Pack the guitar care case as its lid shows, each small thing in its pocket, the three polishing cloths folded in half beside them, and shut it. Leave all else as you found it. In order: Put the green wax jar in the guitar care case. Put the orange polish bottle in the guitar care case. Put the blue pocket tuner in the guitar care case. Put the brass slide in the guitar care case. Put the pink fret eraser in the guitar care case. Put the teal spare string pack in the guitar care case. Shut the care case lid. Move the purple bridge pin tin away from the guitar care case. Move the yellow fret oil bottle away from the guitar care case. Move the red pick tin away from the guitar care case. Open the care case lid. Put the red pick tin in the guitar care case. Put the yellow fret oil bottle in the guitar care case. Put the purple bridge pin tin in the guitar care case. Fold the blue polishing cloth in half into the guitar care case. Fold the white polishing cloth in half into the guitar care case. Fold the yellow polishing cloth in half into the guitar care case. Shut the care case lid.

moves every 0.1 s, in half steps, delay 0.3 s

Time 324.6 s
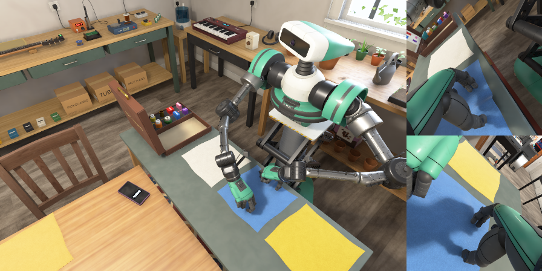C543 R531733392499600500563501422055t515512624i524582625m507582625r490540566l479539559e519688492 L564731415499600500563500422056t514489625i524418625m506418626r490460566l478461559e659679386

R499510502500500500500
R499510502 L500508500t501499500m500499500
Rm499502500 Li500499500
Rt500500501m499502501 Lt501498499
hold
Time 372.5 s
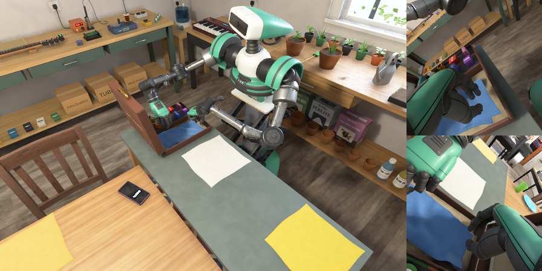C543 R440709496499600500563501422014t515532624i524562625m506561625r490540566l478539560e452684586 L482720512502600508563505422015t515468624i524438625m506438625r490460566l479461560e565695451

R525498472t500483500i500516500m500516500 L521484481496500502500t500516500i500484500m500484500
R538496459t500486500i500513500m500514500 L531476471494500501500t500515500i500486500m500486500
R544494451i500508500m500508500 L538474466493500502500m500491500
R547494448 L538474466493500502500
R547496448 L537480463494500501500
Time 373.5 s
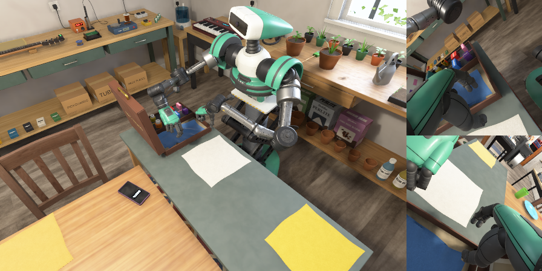C543 R456708478499600500563501422055t515511624i524582625m506582625r490540566l478539560e456684570 L495712499500600500563500422056t515489624i524418625m506418625r490460566l479461560e581690443

R543520450 L538514456
R543520450 L538514456
R542522451 L537514458
R542522451 L538516459
R542524451 L535518459
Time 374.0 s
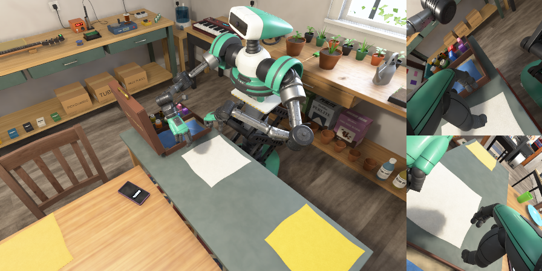C543 R468713464500600501563501423055t515511624i524582625m506582625r490540566l478539560e462685558 L505714487500600499563500422056t515489624i524418625m506418625r490460566l479461560e597686441

R540524453 L534522461
R535532459 L530528465
R532540464 L527534470
R525544472e521504481 L520538475
R518544478e513500487 L515538481
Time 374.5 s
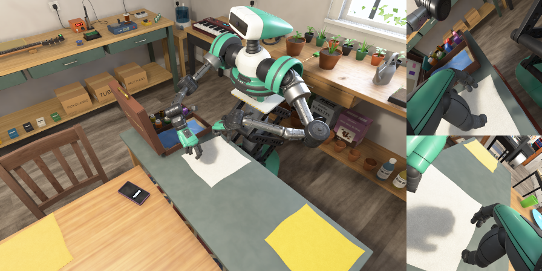C543 R479719451500600501563501423056t515511624i524582625m506582625r490540566l478539560e470684548 L515720476500600499563499422056t515489624i524418625m506418625r490460566l479461560e610680442

R511536486e506498492 L509530489
R506522492e504496495 L506520492
R503510497e501498498 L503510497
hold
R500502500 L502500501
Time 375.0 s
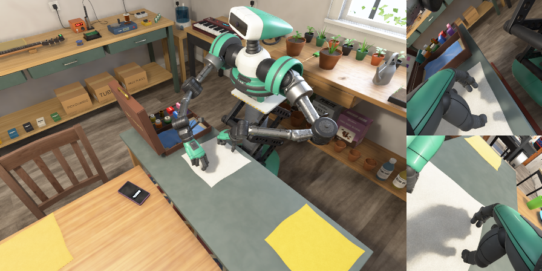C543 R484730445499600501563501422056t515511624i524582625m506582625r490540566l478539560e474684544 L520729471500600499563499422056t515489624i524418625m506418625r490460566l479461560e615679443

R500500500
hold
R500504500 L501504498
R500512500 L503510497
R500514500 L503512497
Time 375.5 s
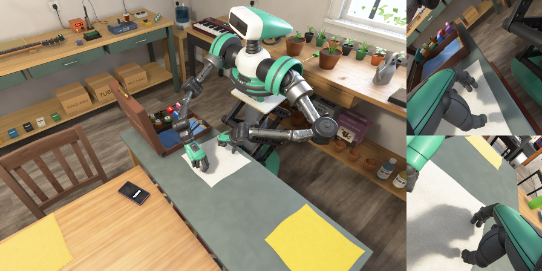C543 R484731444499600501563501422056t515511624i524582625m506582625r490540566l478539560e474684544 L520730471500600499563499422056t515489624i524418625m506418625r490460566l479461560e615679443

R500510500 L501510498
R499506502 L500508500
R499508502 L500508500
hold
Rm500501501
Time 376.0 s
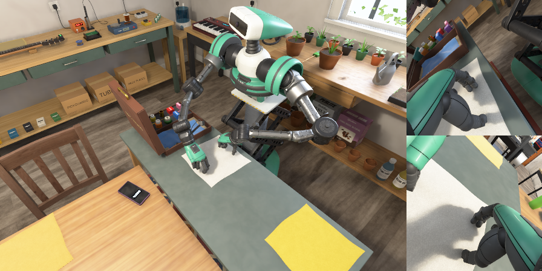C543 R484733444500600500563501423055t515511624i524582625m507581625r490540566l478539560e474685543 L520732470500600499562499422056t515489624i524418625m506418625r490460566l479461560e615679443

R499508502
Lt500499500i500499500
Rt500500501m500502501
Ri501501501 Li500498501
hold
Lt500498500m501499501
Rt500501500i501500500m500500501 Li499500500m501500501
Rt500506500i500494500m500494501 Lt500493500i500506500m500506500
Rt500511500i500488500m500488500 Lt500488500i500512500m500512500
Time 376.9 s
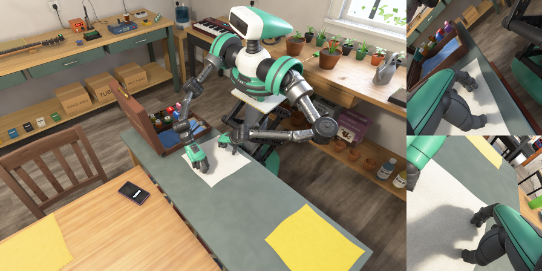C543 R484733444500600500563500422055t515512625i524582626m506582625r490540566l478539560e474685544 L520732470500600500562500422056t515489624i524419626m506418625r490460566l479461560e616679443

R499508502m500488500 Lt500488500m500512500
Rt500511499i500491499m500500499 L501506498498498496500t500489500i500500499m500513500
Rt500505499i500493499 Lt500490500m500506500
R496508502505500504500t500505500 L503506497497500497500t500496500m500505500
Rt500504500i500496500 Lt500496500m500501500
Rt500504500i500499500 Lt501496499i500503500m500504499l500500499
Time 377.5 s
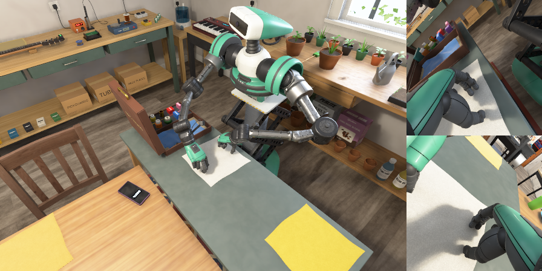C543 R484733444500600500563500423038t515521625i524569625m506578625r490540566l478539560e474685544 L520732470500600500563499423037t515478625i524422626m506430626r490460566l479461560e615680443

Ri500498499m500499500 L503508497t501488497i499508500m500508498r500500497l500500498
R497508503t501509498i499494499m500495500r500500498l501501498 Lt502482494i499511499m499512496l501500497
Rt500500499i500499500m500500501r500500499l501500499 Lt502483495i499510499m499513496r500500497
Rt500501500i500497500m500495500r500500501l500500501 Li499510498r500500497l501499497
Rt499498501i500501500m500490500l500500501 Lt500495499m500504500r500500497
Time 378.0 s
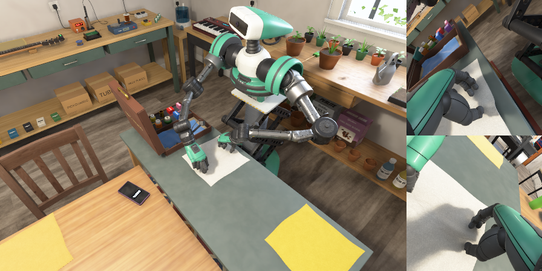C543 R484733444499600501563501423033t515526624i524569625m506580625r490540566l478539560e475685543 L520732471500600499563499422024t515468623i524424625m506432625r490460564l479461559e615680443

Rm500488500 Lt498516505i500499500m501492503r500500499l500500499
R500500500500500500500t500499500i500499500m500497500 L498500499500500500500t499509503i500501500m501497502r500500504l500500503
Rt501508498i499494499m500496498r500500498l500500499 Lt500499500i500506500m500502500r500500502l500500501
Rt502516496i499489498m500495498r500500497l501500497 Lt501485495i500509499m500509497r500499498l500499499
Rt502519494i499489497m500493497r500500497 L500500500r500500497
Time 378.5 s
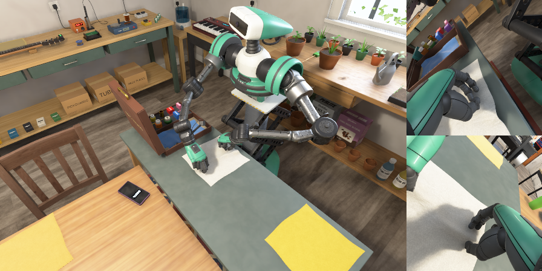C543 R485733444499600500563501423027t515528624i524568625m506573626r490540566l479539559e474685543 L520732470501600499563499422013t516462622i523428624m506439624r490460561l479461555e615680443

Rt501514495i499492498m500494498r500500497l501501497 Li499507498m500505498r500500497l500500498
Rt500506498r500500497l501500497 Lt498519505i501500501m500489503r499499504l500500503
R500500500t500500501i500499500m500500501r500500497l500500498 Li501498502
Rt499496502i500499501m500502502r500500497l500500498
Rt499495503i500500501m500503502r500500497l500500498 Lm500497501r500500502
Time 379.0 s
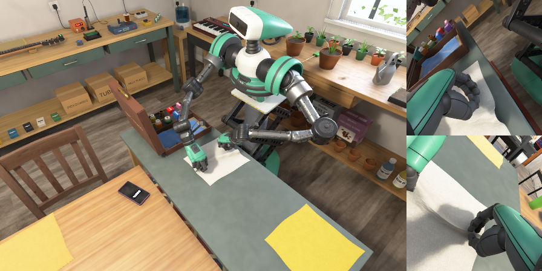C543 R485733444499600500563501423002t516545620i523558623m506565622r490540562l479540556e474685543 L520732470501600499563499422000t517452619i523437623m506445622r490460560l479460555e615680443

Rt499495502r500501498l500501498 Li500497501l500501501
Rt499488503i501506501m500497501r500500504l500500503 Lt501502501r500501501
Rt500488502i501508501m500498501l500499504 Lt501502501i500497501
Rl500499504 Lt501502501
Rm500499500r500500502 L500498500i501497501
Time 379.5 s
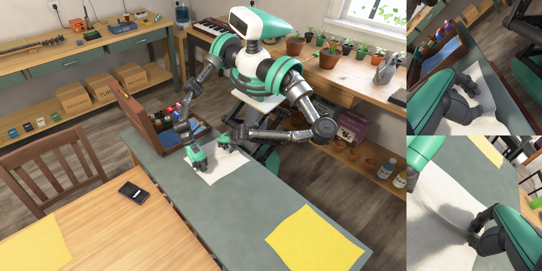C543 R485733444499600500563501423008t515540623i523558625m506568624r491540558l479540553e474685543 L520732470501600499563499422020t515471624i523436625m506435625r490459566l478461559e615680443

Ri500502500r500500502l500500502 L498492496502500501500t501503500i501496501m500499500
Ri500502500 L498486493t500508500i500491500m500494500
Rr500500502l500500502 L498484493t500511499i500489499m500488500
L498488496t500514499i500486499m500485500
Lt500510500m500489500
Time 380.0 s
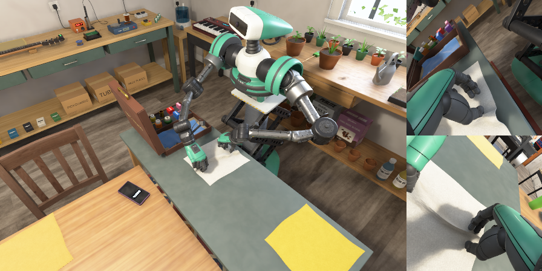C543 R485733444499600500563501423021t515529624i524565625m506566625r491540564l479539557e474685543 L520731470500600500563499422024t515473625i524433626m506435625r490460566l478461559e615679443

L497502495i500495500m500494500
L494504488
L496506489
L498510496
R500500500i500501501 L498510499
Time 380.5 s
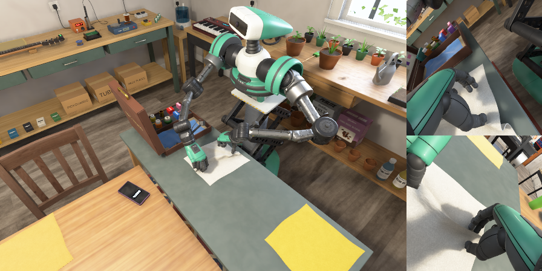C543 R485733444499600500563501423022t515528624i524566625m506565625r491540566l478539559e474685543 L519729469500600500563500422055t515488624i524418625m506418625r490460566l478461559e615679443

hold
hold
Ri501501500 L502500501
hold
L500502500
